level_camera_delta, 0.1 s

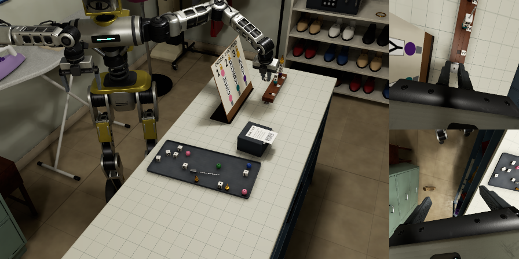R -451 781 1199, 0 100 0, 100 0 6, 110. L 306 978 1536, 14 95 28, 89 0 -46, 17. Base. Camera 1113, -2 64 77, 100 4 0

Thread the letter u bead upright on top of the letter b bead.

R500500500 L533490544509494495493 B500500500
